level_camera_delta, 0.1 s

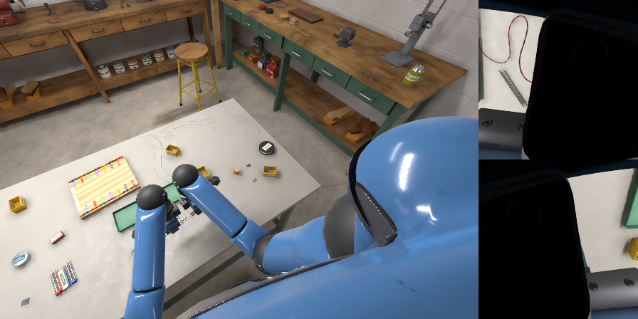R -155 742 329, 0 100 0, -65 0 76, 15. L -236 742 260, 0 100 0, 65 0 -76, 15. Base. Camera 843, 0 80 60, 100 0 0

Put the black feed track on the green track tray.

R497499497500500500494 L501500501500500500494 B500500500
